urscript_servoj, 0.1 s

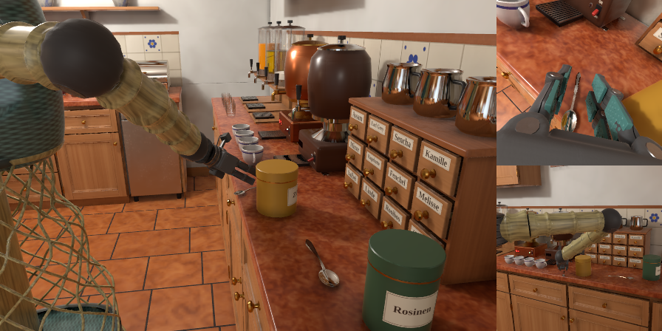R joints 93 47 53 117 2 36 98, 754 -111 62, 70 42 -57, 51 -86 -1, 35. Torso joints 787. Camera 610 -1202 495, 13 93 -35, 99 -14 -1
servoj([1.6294, 0.8283, 0.9205, 2.0482, 0.0266, 0.6203, 1.7055])
rq_move(174)
set_torso([0.787])

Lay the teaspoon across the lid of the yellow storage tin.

servoj([1.6208, 0.8244, 0.9238, 2.0392, 0.0211, 0.6179, 1.7083])
rq_move(175)
